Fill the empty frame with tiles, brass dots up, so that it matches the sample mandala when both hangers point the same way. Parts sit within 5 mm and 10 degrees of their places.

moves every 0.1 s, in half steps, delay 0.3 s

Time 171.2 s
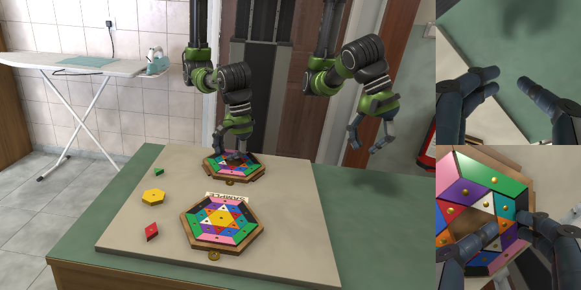C527 R511606449473594522428465560022t500480645i512518646m488519647e485565527 L602583424500600500572501431021t500520645i512481647m488482647e594565513

R500480502
hold
hold
hold
R484496483497504497500t500496500i500505500m500505499
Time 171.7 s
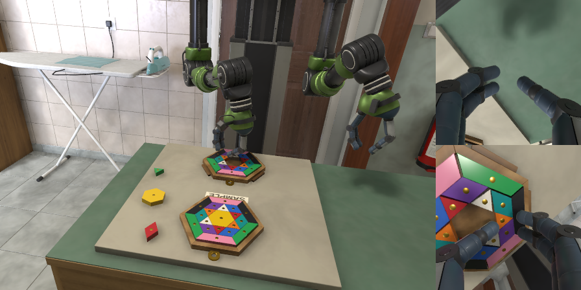C527 R512603449473594522428465560022t500480645i512518646m488519647e485565526 L602583424500600500572501431021t500520645i512481647m488482647e594565513

R463492463493508495500t500487500i500513500m500513499
R431490427486516491500t500482500i500519500m500519500
R407488400481524488500
R388490381479528486500t500492500
R380492372476530485500
R378500371478530484500
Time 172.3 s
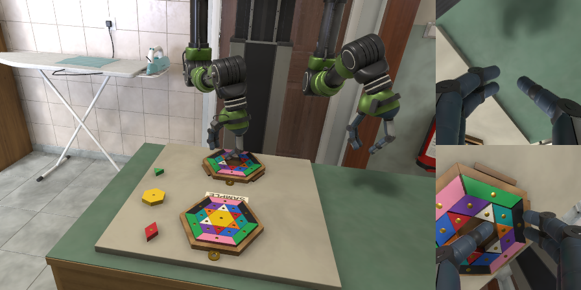C527 R507602444476595520429469563043t500469645i512529647m488529646e485565524 L602583424500600500572501431021t500520645i512481647m488482647e594565513

R378506371478530484500
R381510374480528484500
R389512383480528484500
R413510408485522487500
R439508435488516490500
